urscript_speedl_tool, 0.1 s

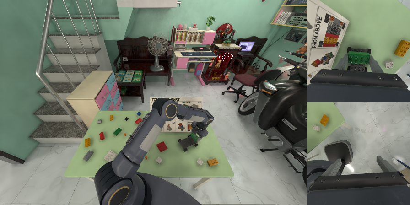R 502 489 -34, 0 100 1, 87 1 -50, 110. L 309 704 396, 0 100 0, 38 1 -93, 63. Base. Camera 1505, 0 68 74, 100 0 0

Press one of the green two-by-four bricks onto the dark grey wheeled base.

speedl(in_tool([0.000, 0.000, 0.000, 0.00, 0.00, 0.00]), a=5) # right
rq_move(0) # right
speedl(in_tool([0.000, 0.000, 0.000, 0.00, 0.00, 0.00]), a=5) # left
rq_move(137) # left
set_base([0.000, 0.000, 0.00])
